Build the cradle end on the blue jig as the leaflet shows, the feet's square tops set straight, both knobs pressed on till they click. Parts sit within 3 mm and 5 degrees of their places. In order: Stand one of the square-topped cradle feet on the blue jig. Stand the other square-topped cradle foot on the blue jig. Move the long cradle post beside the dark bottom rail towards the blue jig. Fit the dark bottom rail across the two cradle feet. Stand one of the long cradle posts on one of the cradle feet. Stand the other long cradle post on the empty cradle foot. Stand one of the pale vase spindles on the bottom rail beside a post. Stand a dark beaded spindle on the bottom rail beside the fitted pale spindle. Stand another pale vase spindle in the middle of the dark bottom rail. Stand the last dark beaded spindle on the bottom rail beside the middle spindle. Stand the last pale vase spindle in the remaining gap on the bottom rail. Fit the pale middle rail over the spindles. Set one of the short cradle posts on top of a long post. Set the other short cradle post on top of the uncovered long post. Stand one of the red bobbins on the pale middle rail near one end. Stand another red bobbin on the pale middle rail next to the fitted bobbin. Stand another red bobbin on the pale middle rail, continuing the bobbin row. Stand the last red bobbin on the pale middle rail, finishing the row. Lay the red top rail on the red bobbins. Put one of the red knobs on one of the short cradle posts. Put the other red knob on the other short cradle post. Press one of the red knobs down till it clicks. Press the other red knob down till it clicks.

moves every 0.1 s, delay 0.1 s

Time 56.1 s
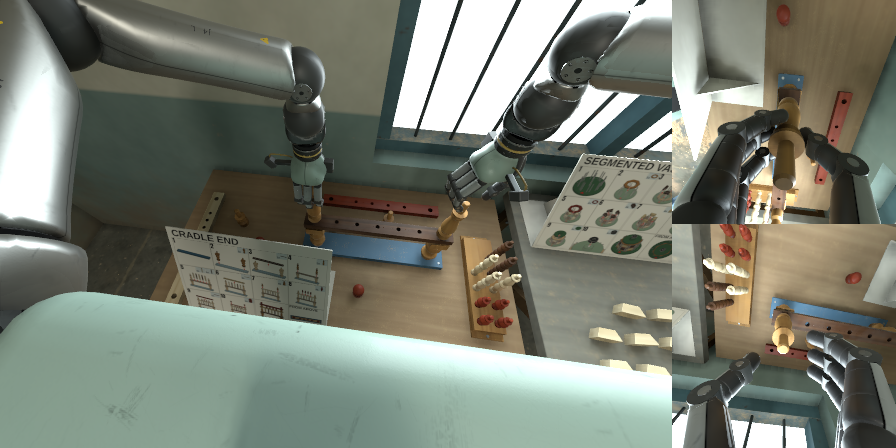C560 R576619335500600500401500486054t500463645i523534647m500535646r477535647e622524283 L483636347497600494513506599023t500525645i523496645m500484647r477495645e423532327 E508560

L499510498501500499500
L499508499
hold
hold
hold
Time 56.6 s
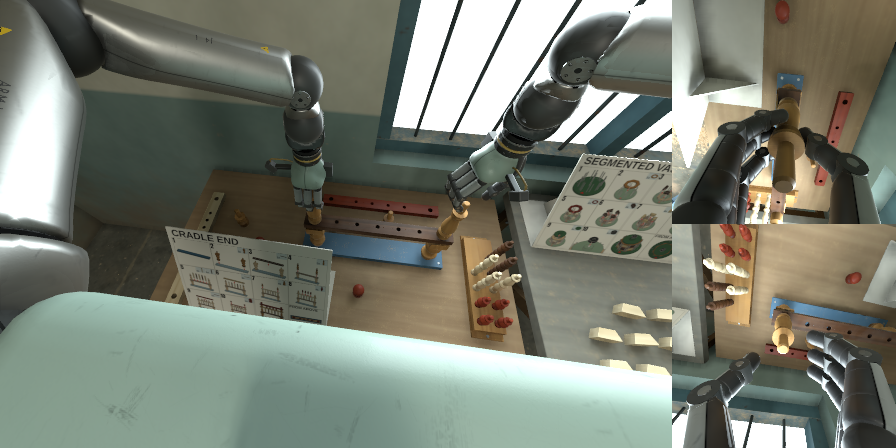C560 R576619335500600500401500486054t500463645i523534647m500535646r477535647e622524283 L483639346498600495513505599022t500524645i523496645m500484647r477495645e423534328 E508560

R508497492500497500500t500504500i500496500m500497500r500496500 Lt500501500m500503499
R517496484500493501500t500505500i500494500m500495500r500495500 Lt500501500m500501500
R525500477500489502500t500505500r500495500 Li500499500m500499500
R530509473499486502500t500505500i500495500m500495500r500495500 L500498498r500499500
R530522473499486501500t500501500i500499500m500499500r500499500 Lt500501500i500498500m500498500r500498500
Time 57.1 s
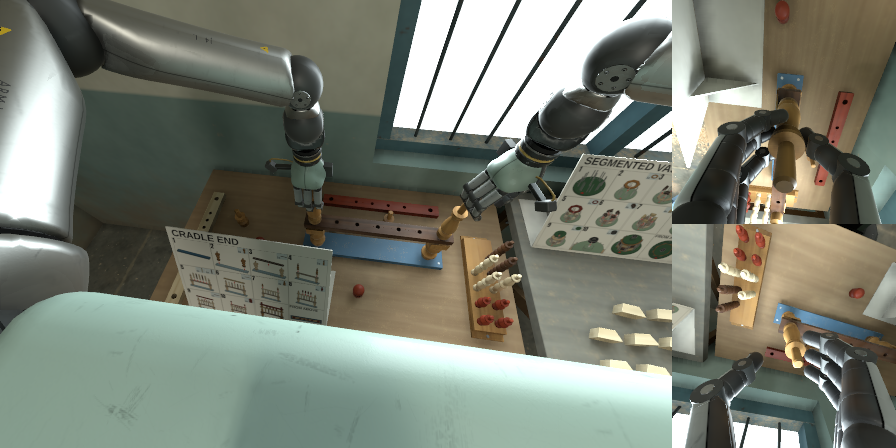C560 R584619328498600499403498474046t500467645i523529647m500531646r477530647e629525275 L483639346498600495513505599024t500525645i523495645m500483647r477495645e423534328 E508560

R526532477500488501500t500505499i500497499m500498500r500497499 Li500498500r500497500
R524536479500489501500t500502500i500499500r500498500 Lt500506499i500494500m500494499r500494500
R523537478499489501500t500503500i500498500e512517482 Lt500508499i500486501m500491499r500486501
R523536478499489501500t500508498i500496499m500496499r500496499 Lt500510500i500479502m500489500r500479502
R524536479500489501500t500501500i500500499m500499500r500499500e510523482 Lt500511500i500478502m500489500r500478502
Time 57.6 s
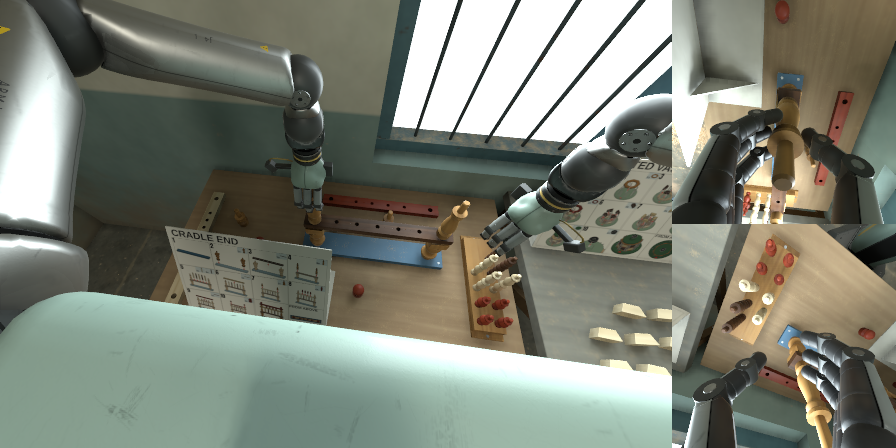C560 R599637316496600497412495453040t500471645i523527647m500529646r477527647e638535263 L483639347498600495513505599036t500531645i523487645m500476647r477486645e422534328 E508560

R522534480500490501500i500501500m500499500e508526484 Lt500512500i500481501m500489500r500481501
R519532482499491501500e508524485 Lt500509500i500487500m500491500r500487500
R512527488500494501500r500501500e504521491 Lt500505500r500493500
R507521493500497500500e501516498 Lt500501500
R502510498 Lt500499500
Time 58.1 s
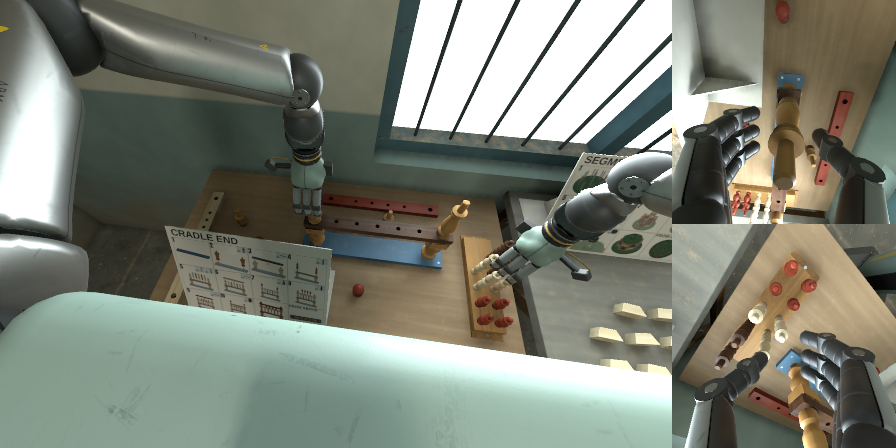C560 R609654308494600495420492440038t500472645i523527647m500527646r477527647e642547254 L483638347498600495513505599061t500542645i523464646m500464647r477464647e422534328 E508560

R499502499 L498498499t500497500
L499488499
L499474499t500497500
L498461498e499478494
L495457498500498500500e495473491
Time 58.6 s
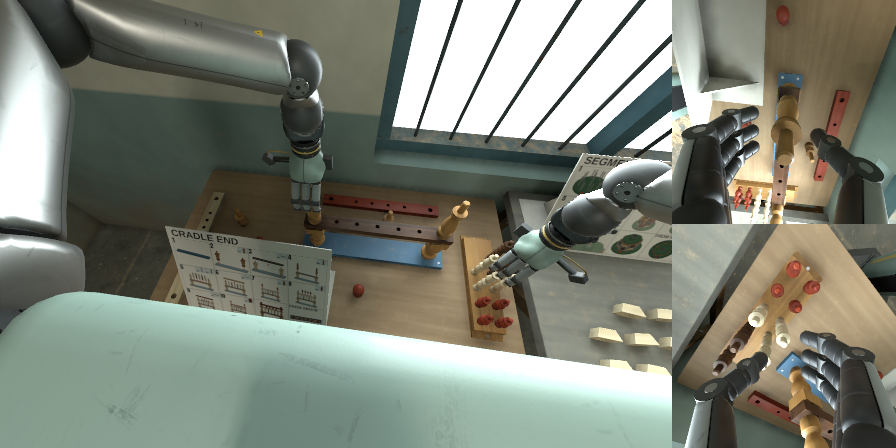C560 R609657307495600495421493440038t500472645i523527647m500527646r477527646e643549253 L483632346498600495513505599059t500540645i523463646m500463647r477464647e421531327 E508560

L480477500500492500500e484489492
L463503503500485500500e470505492
L454520505499482500500
L453526508500482500500
L455528509500481500500
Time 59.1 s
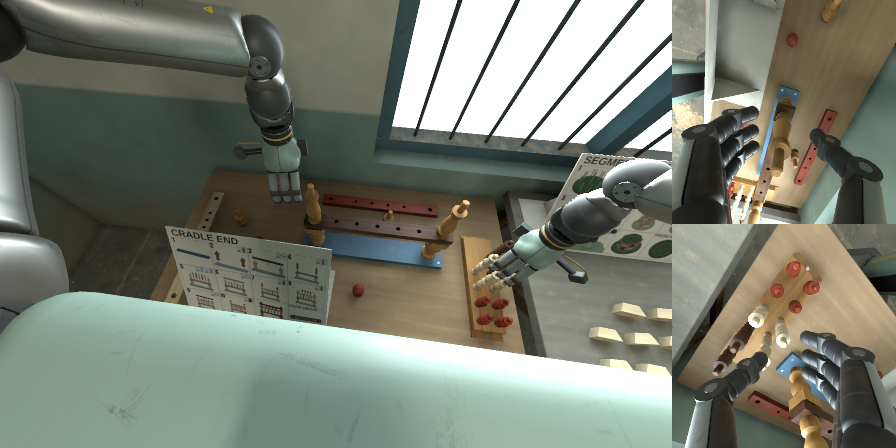C560 R609657307495600495421493440038t500472645i523527647m500527646r477527646e643549254 L468628348499600495491505599058t500539645i523463646m500463647r477464647e409527322 E508560

L457527509501481500500
L456527510501481500500
L455527511500481500500
L456527511500482500500e481515490
L456528511501482500500e483514490
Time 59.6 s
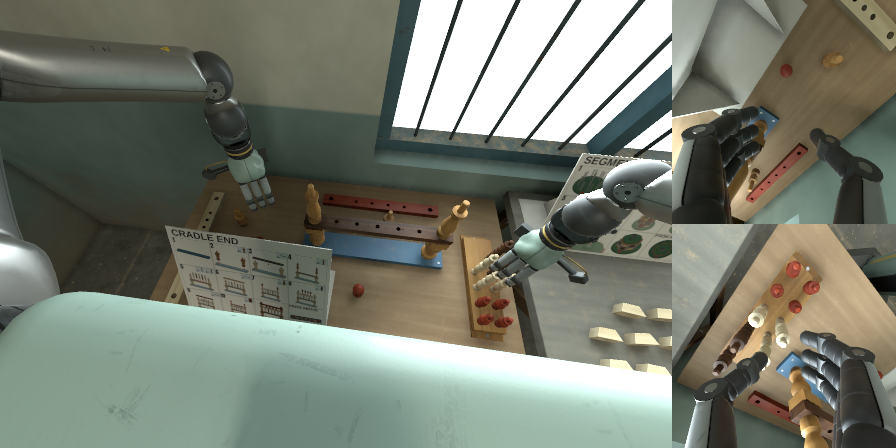C560 R609657307495600495421493440038t500472645i523527647m500527646r477527646e643549253 L444644354501600495457505590058t500539645i523463646m500463647r477464647e394538316 E508560

L456527510501481500500e484515490
L455527508501481500500
L455527506501481501500
L455527504501481501500
L455527501501481500500
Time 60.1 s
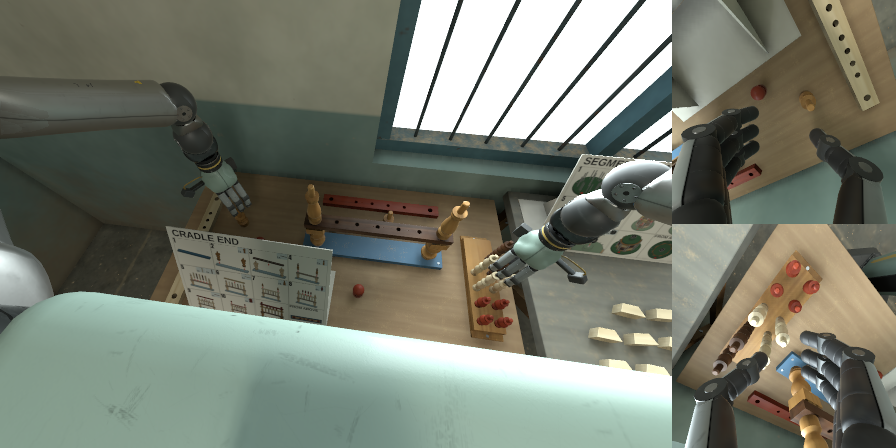C560 R609657307495600495421493440038t500472645i523527647m500527646r477527646e643549254 L420659358502600496428504569058t500539645i523463646m500463647r477464647e385547310 E508560

L455527497500481500500
L456527493500482500500e487521486
L456527490501482500500e486519484
L457527485501481500500e487514484
L460526482501481501500
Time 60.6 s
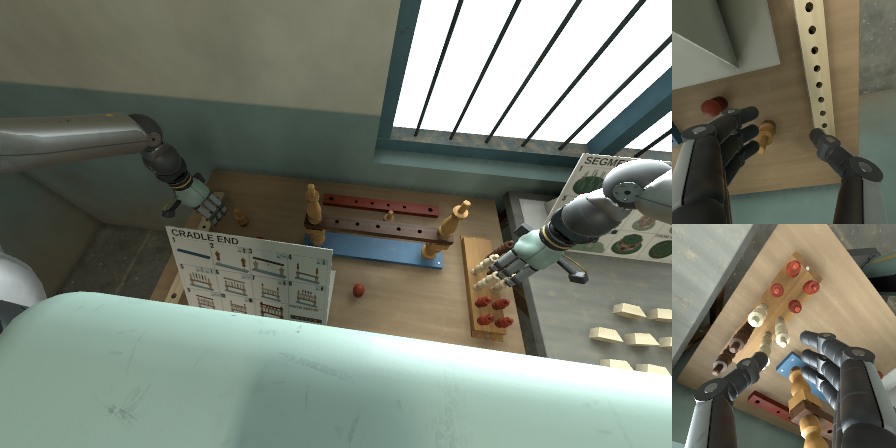C560 R610656307495600495421493440038t500472645i523527647m500527646r477527646e643549253 L396674355504600498409504540058t500539645i523463646m500463647r477464647e377556302 E508560

L463526479500482501500
L468525479500484500500
L477524483501489500500
L488520490501494500500
L496511496
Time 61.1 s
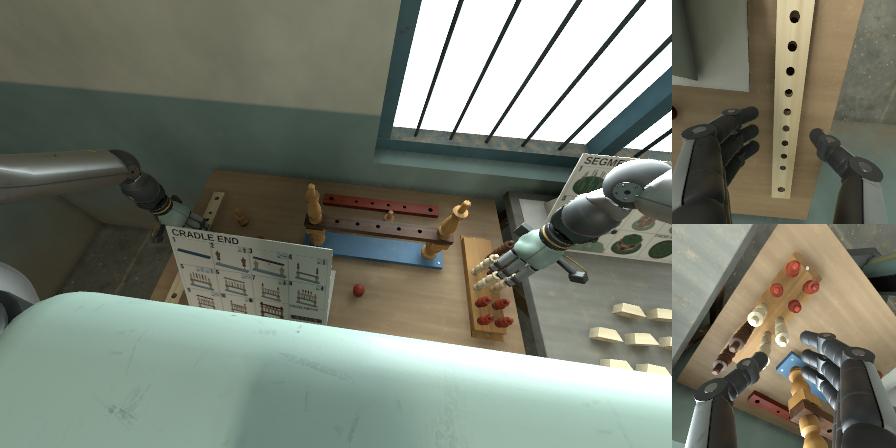C560 R610656307495600495420493440038t500472645i523527647m500527646r477527646e643549254 L380688346503600499401503514058t500539645i523463646m500463647r477464647e372562294 E508560

L500503498
hold
hold
hold
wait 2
L501499500
